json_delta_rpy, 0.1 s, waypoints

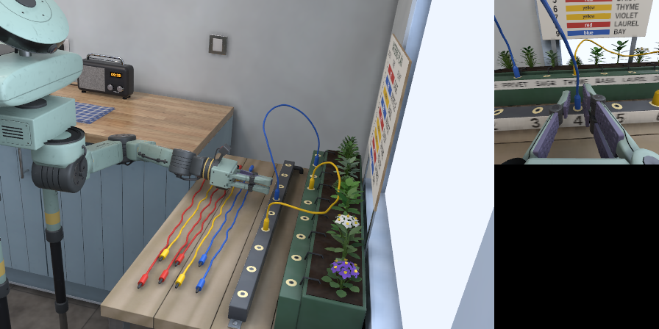R 769 111 76, 99 -9 -5, -9 -100 -4, 21. Base. Camera 849 -1046 628, -11 91 -40, 98 16 10

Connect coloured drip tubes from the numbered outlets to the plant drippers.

{"arm": {"position": {"x": -16.9, "y": 20.4, "z": 49.4}, "rotation": {"roll": 17.3, "pitch": -17.8, "yaw": -19.0}}, "base": {"forward": 0.6, "left": -0.3, "turn_left": 0.0}}
